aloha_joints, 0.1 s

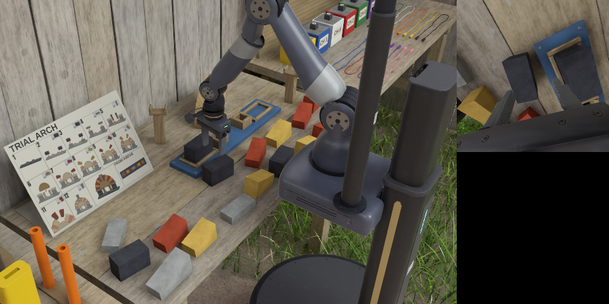R joints -12 46 100 0 33 111, 457 82 116, 1 0 -100, 99 -16 1, 66. Torso joints 528. Base. Camera -467 1276 1197, 47 -65 -59, -81 -59 1
[-0.204, 0.810, 1.745, -0.005, 0.580, 1.939, 0.60, 0.528, 0.000, 0.000, 0.000]

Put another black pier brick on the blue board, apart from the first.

[-0.227, 0.826, 1.799, 0.001, 0.514, 1.987, 0.60, 0.528, 0.000, 0.000, 0.000]
